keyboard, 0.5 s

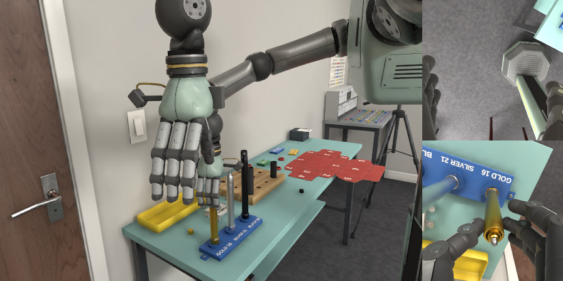R -12 389 758, 0 100 -3, -29 -2 -96, 17, tips 0 -17 146, 23 27 146, 0 18 147, -23 26 146. L -35 157 408, 0 100 0, 32 0 95, 126, tips 0 76 145, 23 -74 147, 0 -74 147, -23 -74 147. Base. Camera 524, -1 26 97, 100 4 0

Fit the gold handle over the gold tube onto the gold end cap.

R> d1 s2 i1 e60 x15
